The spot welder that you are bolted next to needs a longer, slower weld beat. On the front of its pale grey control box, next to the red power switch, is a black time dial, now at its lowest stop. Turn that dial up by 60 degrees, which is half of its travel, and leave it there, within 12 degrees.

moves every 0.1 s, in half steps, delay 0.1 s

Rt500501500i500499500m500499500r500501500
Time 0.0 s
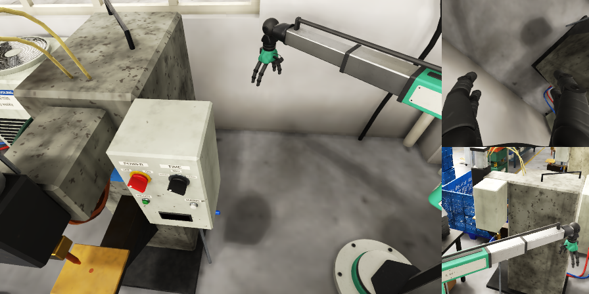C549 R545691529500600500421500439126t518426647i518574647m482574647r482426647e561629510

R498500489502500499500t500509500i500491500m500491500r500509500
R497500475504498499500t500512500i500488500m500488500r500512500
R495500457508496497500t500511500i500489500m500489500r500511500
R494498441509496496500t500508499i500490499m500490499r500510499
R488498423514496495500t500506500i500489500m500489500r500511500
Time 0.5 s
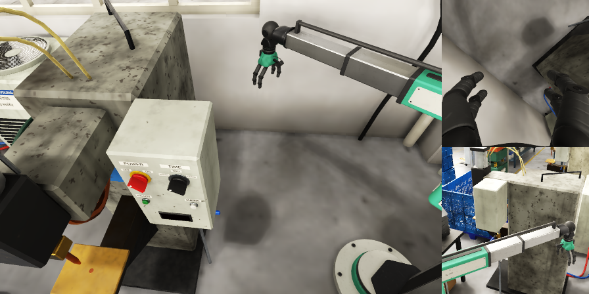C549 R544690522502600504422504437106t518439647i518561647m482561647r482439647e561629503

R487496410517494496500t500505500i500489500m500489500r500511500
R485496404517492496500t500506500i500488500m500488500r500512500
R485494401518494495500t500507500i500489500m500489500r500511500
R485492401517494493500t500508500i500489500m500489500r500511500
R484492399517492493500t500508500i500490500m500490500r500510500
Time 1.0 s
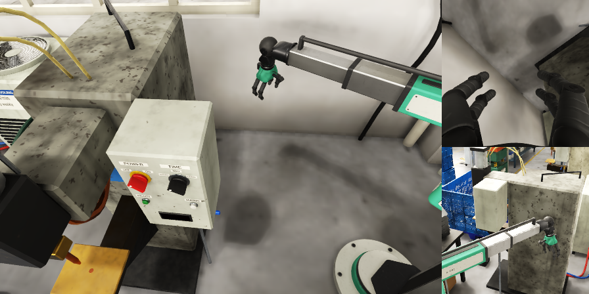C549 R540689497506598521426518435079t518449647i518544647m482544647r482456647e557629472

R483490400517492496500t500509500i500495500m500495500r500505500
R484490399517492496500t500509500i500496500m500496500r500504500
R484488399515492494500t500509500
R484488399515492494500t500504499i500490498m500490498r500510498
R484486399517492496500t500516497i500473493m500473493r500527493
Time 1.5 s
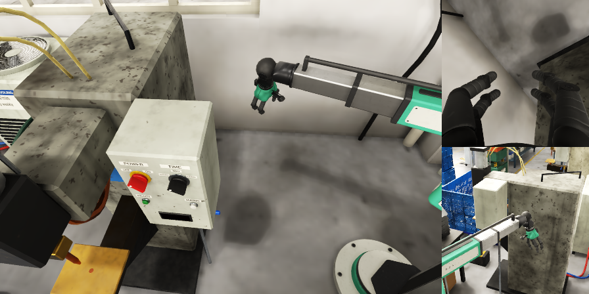C549 R536686469508593537433533433058t518462647i518536647m482536647r482464647e553629438

R483484398517492496500t500506499i500493499m500493499r500507499
R483484398515492494500t500499501i500509502m500509502r500491502
R481484399515492494500
R481482399517492496500
R483480398517492496500
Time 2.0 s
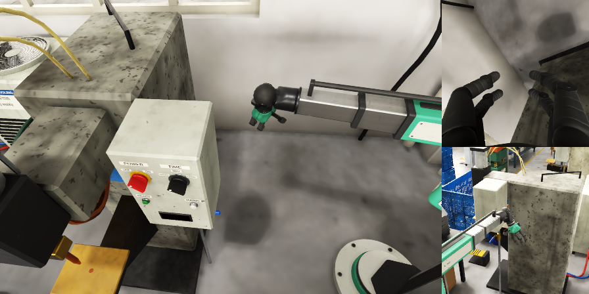C549 R531681441509585552440546435052t518466647i518533647m482533647r482467647e550629405

R483480398517492496500i500501500m500501500r500499500
R483480398517492496500
R481480399517492496500
R481478399515494497500
R481478399515494497500
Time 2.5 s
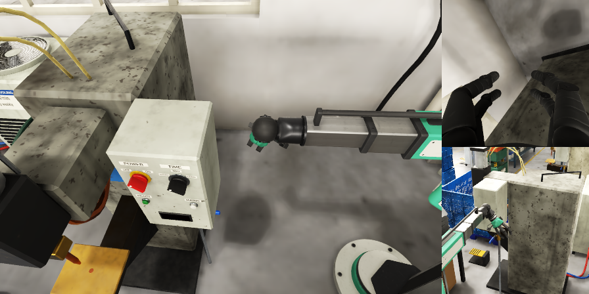C549 R526675412508575566447559439054t518465647i518535647m482535647r482465647e547629373

R481478399517492496500
R483476400515492497500
R483478400515494497500
R483476400515494497500
R480476400515494497500
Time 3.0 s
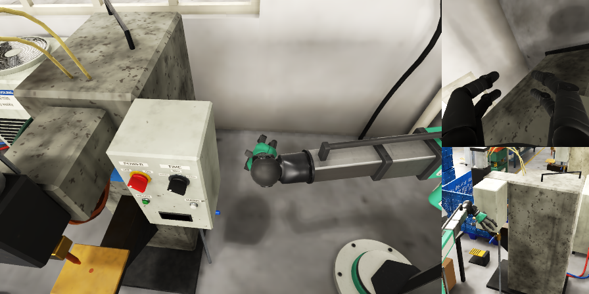C549 R521668384505564577452569446054t518465647i518535647m482535647r482465647e543629343

R480476400515494497500
R480476400515492497500
R481476402515492497500
R479474403515494497500
R475472403516494499500
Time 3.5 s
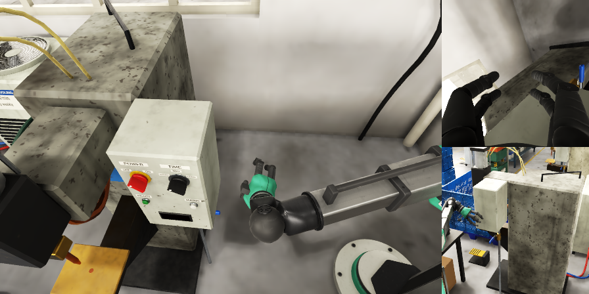C549 R516661356501552586458578453054t518465647i518535647m482535647r482465647e540629314

R472472403516494499500
R467470406517496500500
R462468410517496500500
R454466415518496502500
R444462422519496504500
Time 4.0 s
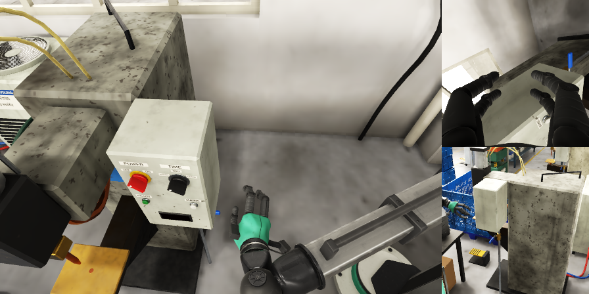C549 R506652330496537593460585464054t518465647i518535647m482535647r482465647e532629286

R434460432521498505500
R426458439521498505500
R422456449521500505500
R417456457522500507500
R419458466521500505500
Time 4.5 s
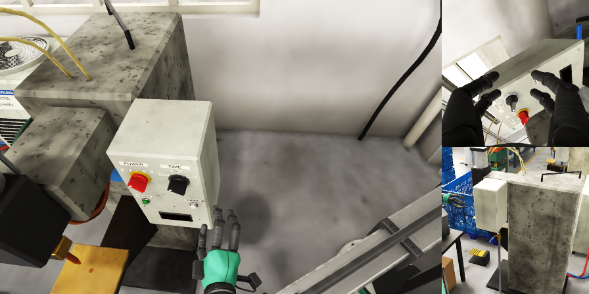C549 R486640313494518598456588481054t518465647i518535647m482535647r482465647e515629265

R427462472519500506500
R438468480516500506500
R448472485513500505500
R462478490511500505500
R474484494507500503500
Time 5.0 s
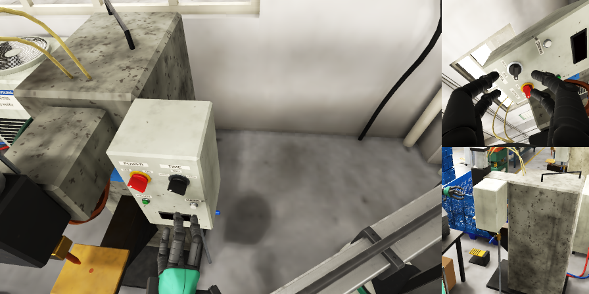C549 R468631307494503600451587494054t518465647i518535647m482535647r482465647e496629257

R486492497
R494496499
R500498500500500500500
hold
R500500500500500500500t500501500i500499500m500499500r500501500
R497502509500502500500t500509500i500491500m500491500r500509500
R495504525498504501500t500512500i500488500m500488500r500512500
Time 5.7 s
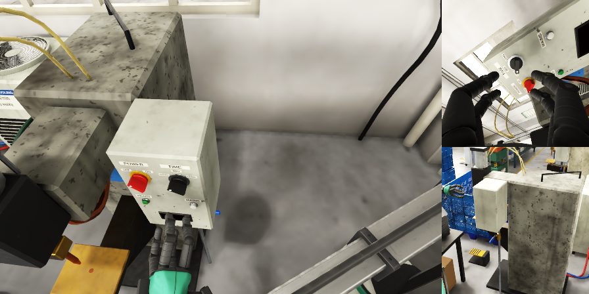C549 R466629306494500600451587497054t518465647i518535647m482535647r482465647e492629256

R494506541497506499500t500512500i500488500m500488500r500512500
R493506553497508499500t500506499i500491498m500491498r500509498
R495506559498508501500t500518493i500474490m500474490r500526490
R497506563498506501500t500506499i500492498m500492498r500508498
R501504555498506501500t500512496i500483494m500483494r500517494
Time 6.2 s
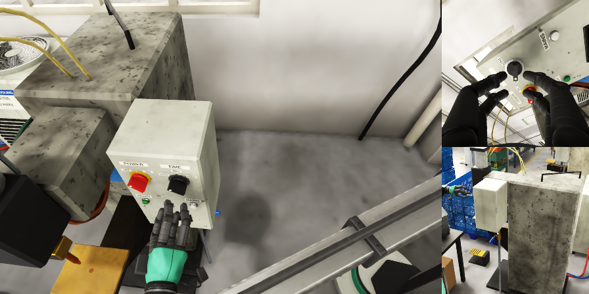C549 R464631318500503600450587498019t518482645i518517644m482517644r482483644e487629266

R503502544500506500500t500491504i500512505m500512505r500488505
R503500532500504500500
R501500523500502500500i500514505
R503500525i500516507r500492503
R503500525i500520509r500497501
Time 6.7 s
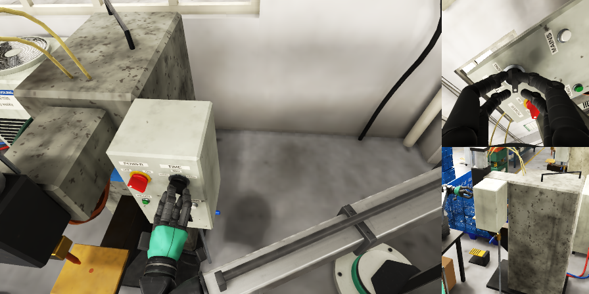C549 R465631327504504600450587499011t518480647i518507640m482519646r482482646e485629275

Ri500523510
Ri500527511m500501500
Ri500530511
R504498517t500496500i500538511m500505500r500496500
R503498508i500542510m500504500
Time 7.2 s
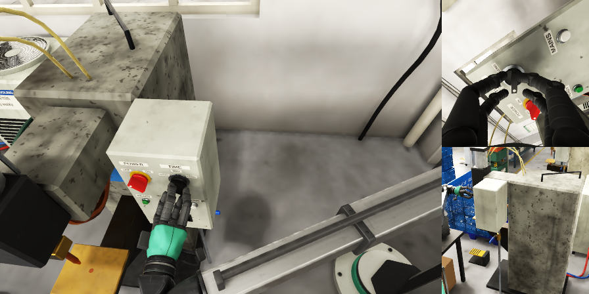C549 R465632327505504600450587499012t518479647i518507639m482521646r482479647e485629275

R500496500502496499500i500530505
R500496478i500494498
R499498477i500482497
R497500488500498500500i500483497
R497500492i500491498
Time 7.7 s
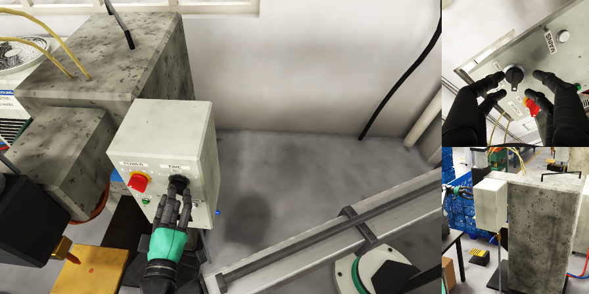C549 R465631325504504600450587499043t518475647i518534648m482525647r482475647e486629273

hold
R500500500
Ri500499500
hold
R501500504500500507500
R501500512501502516500
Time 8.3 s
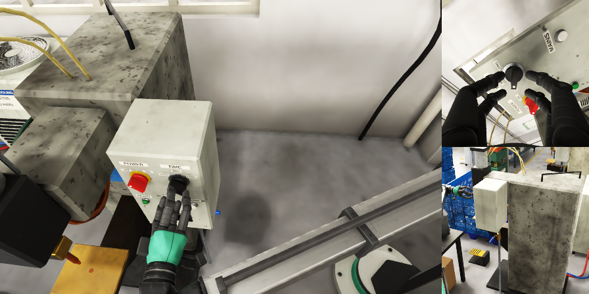C549 R464631324503504600450586498034t518475647i518525647m482525647r482475647e486629272

R501500516501502519500
R501500516500502517500
R503500515501502512500
R502500513
R501500509
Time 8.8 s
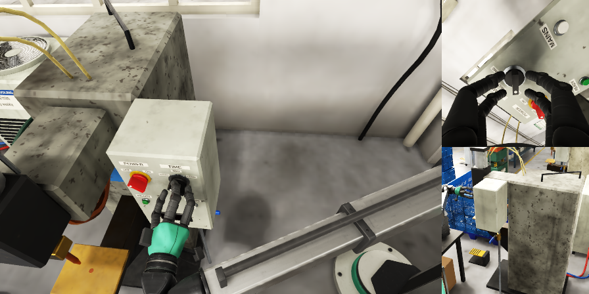C549 R465631329504503600438579500034t518475647i518525647m482525647r482475647e486629276

R501500504
R501500502500502500500
hold
hold
Rt500506500i500495500m500495500r500506500
hold
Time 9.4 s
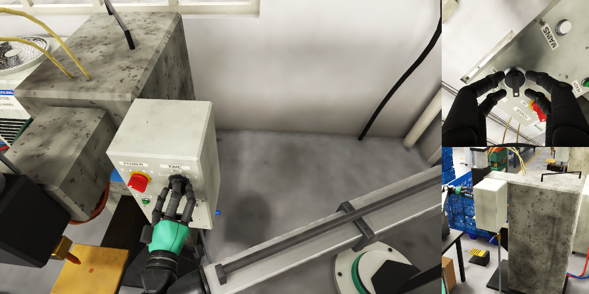C549 R465631329505503600438579500034t518475647i518525647m482525647r482475647e485629277

Rt500506500i500495500m500495500r500506500
Rt500506500i500495500m500495500r500506500
Rt500506500i500495500m500495500r500506500
Rt500506500i500495500m500495500r500506500
Rt500506500i500495500m500495500r500506500
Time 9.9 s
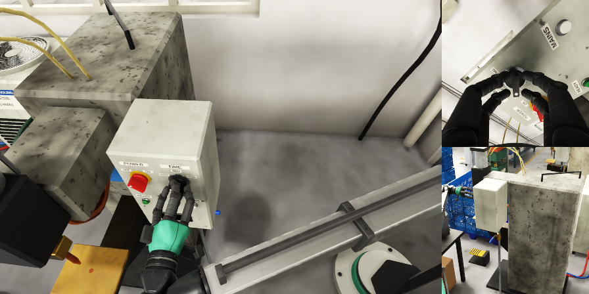C549 R465631329505503600438579500017t518485647i518518647m482517647r482484647e485629277

Rt500506500i500495500m500495500r500506500
Rt500501499i500495500m500495500r500506499
R498502501t500503499i500499500m500499500r500502499
Rt500511495i500487494m500487494r500514493
Rt500520490i500476487m500476487r500526486
R498500501499500503500t500525487i500469482m500469482r500533480
